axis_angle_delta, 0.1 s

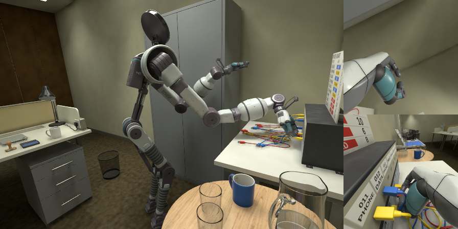R 673 -683 845, 18 -55 -81, -95 -32 0, 0, tips 22 43 132, 27 72 136, 9 56 78. L 753 -246 1279, 49 -85 18, -87 -50 0, 7, tips 24 -39 133, 26 -78 135, 9 -54 93. Base. Camera -328 -1248 1251, 37 90 -24, 92 -40 -7

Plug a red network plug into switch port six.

right position: 0.1 -0.2 -0.1; rotation: 0.52 0.41 -0.75 0.4; gripper: 0.1; thumb: 0.5 1.8 -1.0; index: 0.4 -2.0 -1.2; middle: 0.0 0.0 0.0
left position: 0.0 0.0 0.0; gripper: 0.6; thumb: 0.0 -0.1 0.0; index: 0.0 0.0 0.0; middle: 0.0 0.1 0.0
base: 0.0 0.0 0.0
